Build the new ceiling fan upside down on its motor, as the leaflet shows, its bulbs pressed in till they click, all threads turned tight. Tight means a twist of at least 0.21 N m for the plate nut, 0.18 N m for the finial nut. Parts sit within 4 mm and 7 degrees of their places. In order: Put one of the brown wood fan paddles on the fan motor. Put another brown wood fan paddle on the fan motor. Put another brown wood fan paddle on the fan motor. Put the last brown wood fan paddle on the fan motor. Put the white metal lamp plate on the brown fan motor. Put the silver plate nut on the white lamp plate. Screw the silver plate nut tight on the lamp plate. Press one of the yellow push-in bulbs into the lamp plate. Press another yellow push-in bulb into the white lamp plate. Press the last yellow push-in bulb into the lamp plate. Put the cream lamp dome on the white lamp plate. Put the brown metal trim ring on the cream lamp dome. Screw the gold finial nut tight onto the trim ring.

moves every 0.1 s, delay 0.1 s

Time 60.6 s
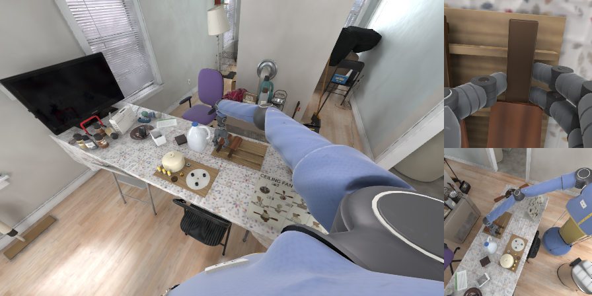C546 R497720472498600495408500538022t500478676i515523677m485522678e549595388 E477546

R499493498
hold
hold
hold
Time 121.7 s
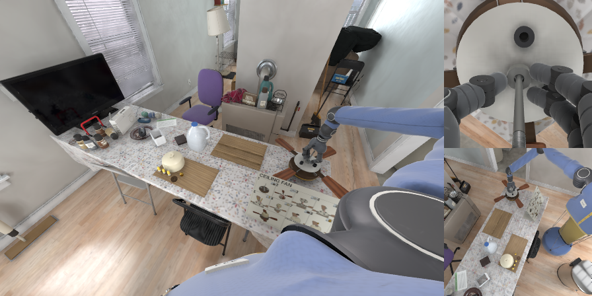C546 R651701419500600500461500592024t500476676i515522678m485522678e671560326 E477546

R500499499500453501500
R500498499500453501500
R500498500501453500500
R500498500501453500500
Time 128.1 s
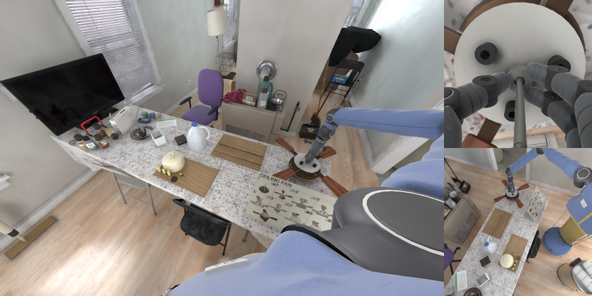C546 R650703420500600500568500574016t500480676i515518677m485519677e670562327 E477546

R499503498500511501500
hold
hold
R499500498500500500500t500502499m500498499
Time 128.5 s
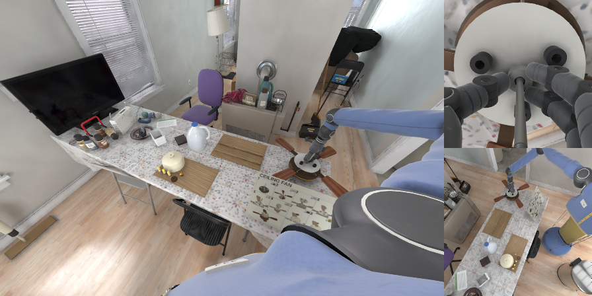C546 R650703419500600500581500559016t500480676i515518677m485519677e671562327 E477546

R499496498500499500500t500501500m500499500
R499495498t500499500i500501500m500501500
R499495498500498500500t500498500i500502500m500502500
R499495498500492500500
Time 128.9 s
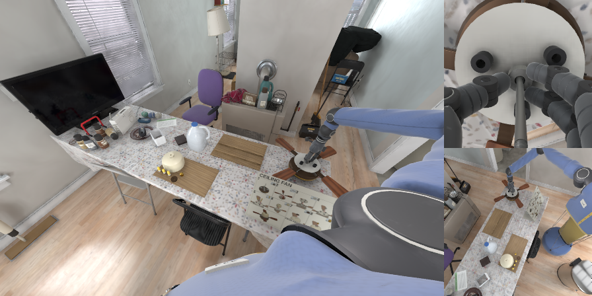C546 R650702419500600500580500560017t500480676i515519678m485519677e671562326 E477546

R499496498500483500500t500498500i500502500
R499498498500471500500i500502500m500501500
R500499498500461500500t500498500m500501500
R501499499500456500500t500499501m500501501
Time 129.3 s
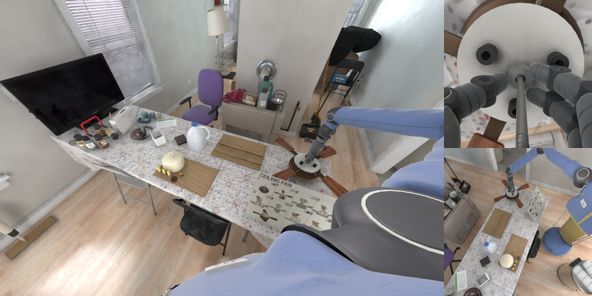C546 R650702419500600500562500578021t500477676i515521678m485521677e671561326 E477546

R501498499500454501500
R500498499500453501500i500501500
R500498498500453500500e498499504
R500498498501453500500
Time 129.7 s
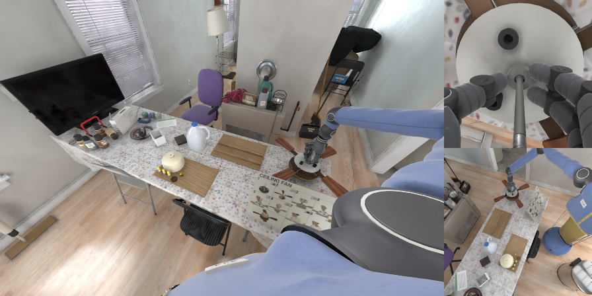C546 R650702419500600500498500600023t500476677i515522678m485522678e671561326 E477546

R500497500501448500500
R501498499500449500500
R500499499500453500500
R500499500500453500500
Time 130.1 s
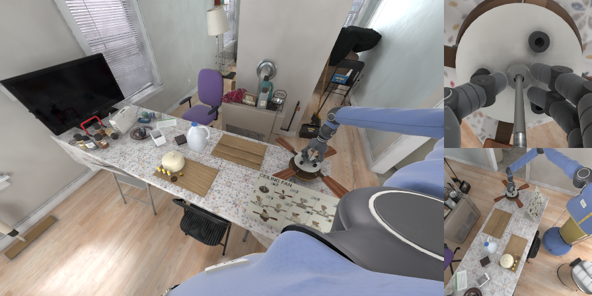C546 R651701419500600500432500573024t500476677i515522678m485522678e671560326 E477546

R500498500500453500500
R499498500500453500500
R500498499500453500500
R499498500500454500500
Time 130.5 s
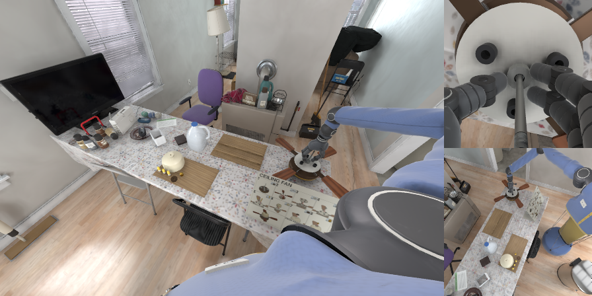C546 R651701419500600500401500510024t500476677i515523678m485522678e671561326 E477546

R499498500500453500500
R499498499500453500500e497499505
R499498499500453501500
R499498500500453501500
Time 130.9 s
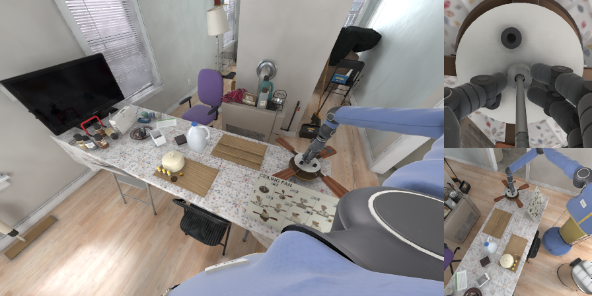C546 R651701419500600500418500443024t500476677i515523678m485522678e670560327 E477546

R499499499500453500500
R498498499501453500500
R498498499501453500500
R499498499500453500500
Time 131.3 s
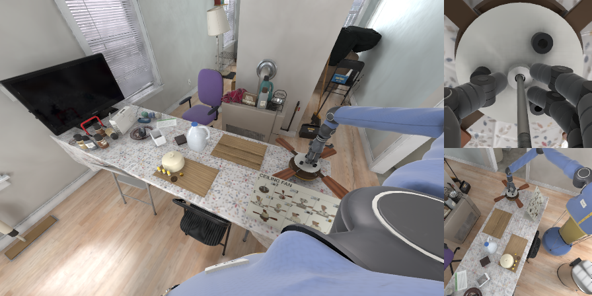C546 R650702420500600500476500403024t500476677i515523678m485522678e670560327 E477546

R498498499500453500500
R498498498500453501500
R499498498500453501500
R499498498500453500500e497499505
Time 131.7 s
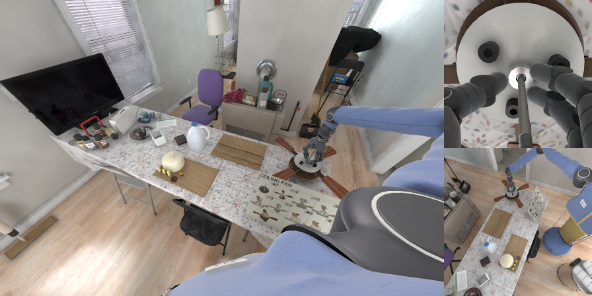C546 R650701420500600500546500411024t500476677i515523678m485522678e670560327 E477546

R499498497500453500500
R498498498501454500500
R499499497500455500500
R499498498500463501500
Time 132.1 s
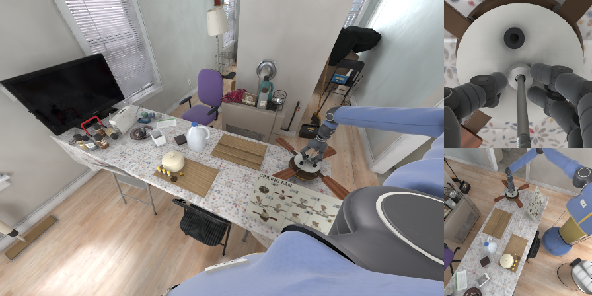C546 R650702419500600500593500463024t500476677i515523678m485522678e670560327 E477546

R499498499500474501500t500501500m500498500
R500499498500484500500
R499500499500492500500t500507498i500496499m500495498
R499501499t500503500i500496500m500497500
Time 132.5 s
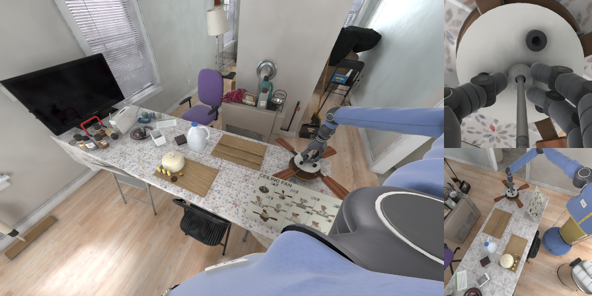C546 R650702419500600500600500505022t500477677i515523678m485521678e670560327 E477546

R499502499t500505498i500497499m500496499
R499502498t500507497i500495498m500493498
R499503498t500503499i500499499m500497499
R499504499500506500500t500501500
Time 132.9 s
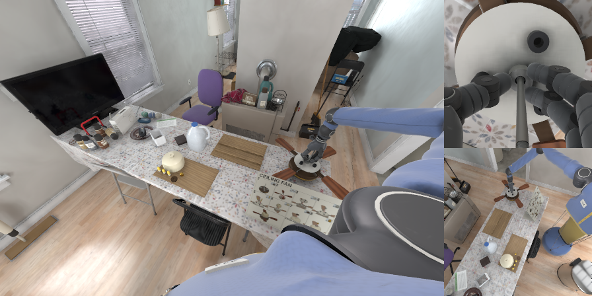C546 R650703419500600500600500507014t500482675i515519677m485518677e670560328 E477546

R499504499500514500500
R499504499500525500500m500497500
R499504499500536500500
R499504499500543500500
